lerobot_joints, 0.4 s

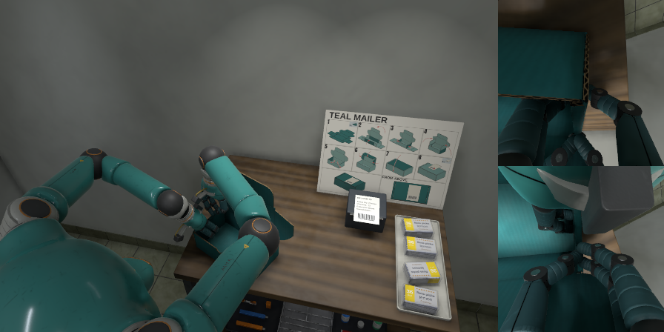R joints 100 15 -66 67 80 -87 -20, 502 121 890, 2 12 -99, -2 99 12, 0, tips 0 -6 144, 12 3 146, -12 3 146. L joints 75 55 -69 125 44 -85 -2, 464 121 832, 46 -3 -89, 0 100 -3, 3, tips 0 10 145, 12 -10 146, -12 -10 145. Torso joints 444. Base. Camera -24 -545 1791, 55 52 -65, 66 -75 -6
{"right_j1.pos": 99.7, "right_j2.pos": 14.9, "right_j3.pos": -65.9, "right_j4.pos": 66.7, "right_j5.pos": 80.3, "right_j6.pos": -86.9, "right_j7.pos": -20.4, "right_grip.pos": 0, "right_thumb_x.pos": 0.0, "right_thumb_y.pos": -5.7, "right_thumb_z.pos": 143.9, "right_index_x.pos": 11.5, "right_index_y.pos": 3.1, "right_index_z.pos": 145.9, "right_middle_x.pos": -11.5, "right_middle_y.pos": 2.7, "right_middle_z.pos": 146.1, "left_j1.pos": 75.0, "left_j2.pos": 54.5, "left_j3.pos": -69.1, "left_j4.pos": 125.3, "left_j5.pos": 43.6, "left_j6.pos": -84.7, "left_j7.pos": -1.8, "left_grip.pos": 2, "left_thumb_x.pos": 0.0, "left_thumb_y.pos": 10.1, "left_thumb_z.pos": 144.7, "left_index_x.pos": 11.5, "left_index_y.pos": -9.8, "left_index_z.pos": 145.7, "left_middle_x.pos": -11.5, "left_middle_y.pos": -10.2, "left_middle_z.pos": 145.2, "t1.pos": 444.0, "forward.pos": 0.0, "left.pos": 0.0, "turn_left.pos": 0.0}

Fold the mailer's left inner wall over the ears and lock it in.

{"right_j1.pos": 99.7, "right_j2.pos": 14.4, "right_j3.pos": -66.6, "right_j4.pos": 65.8, "right_j5.pos": 80.0, "right_j6.pos": -87.3, "right_j7.pos": -20.7, "right_grip.pos": 0, "right_thumb_x.pos": 0.0, "right_thumb_y.pos": 13.4, "right_thumb_z.pos": 132.9, "right_index_x.pos": 11.5, "right_index_y.pos": -14.9, "right_index_z.pos": 137.1, "right_middle_x.pos": -11.5, "right_middle_y.pos": -14.3, "right_middle_z.pos": 137.1, "left_j1.pos": 75.3, "left_j2.pos": 53.1, "left_j3.pos": -70.1, "left_j4.pos": 123.7, "left_j5.pos": 43.2, "left_j6.pos": -86.0, "left_j7.pos": -1.6, "left_grip.pos": 0, "left_thumb_x.pos": 0.0, "left_thumb_y.pos": -11.4, "left_thumb_z.pos": 133.0, "left_index_x.pos": 11.5, "left_index_y.pos": 7.3, "left_index_z.pos": 138.2, "left_middle_x.pos": -11.5, "left_middle_y.pos": 4.9, "left_middle_z.pos": 138.9, "t1.pos": 441.9, "forward.pos": 0.0, "left.pos": -0.2, "turn_left.pos": 0.0}
